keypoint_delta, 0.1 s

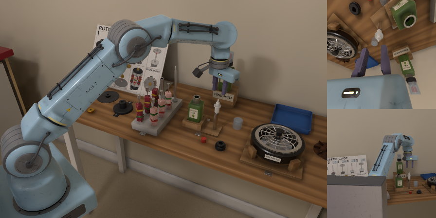R 189 500 871, 0 100 1, -68 0 73, 30. Base. Camera 701, 0 56 83, 100 1 0

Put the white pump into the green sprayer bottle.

R500505500500499500500499500 B500500500
